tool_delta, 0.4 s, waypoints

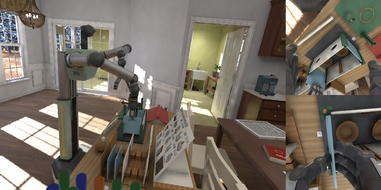R -34 502 1135, 2 99 12, 11 -12 99, 0, tips 0 -10 144, 23 7 147, 0 7 146, -23 7 146. L -166 350 1475, 9 99 -14, 82 1 57, 126, tips 0 76 145, 23 -74 147, 0 -74 147, -23 -74 147. Base. Camera 709, 2 27 96, 100 -9 0

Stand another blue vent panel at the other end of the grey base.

R501494553500500500500t500524487i500484492m500487494r500485493 L500500500t500500500i500501500m500500500r500501500 B500500500
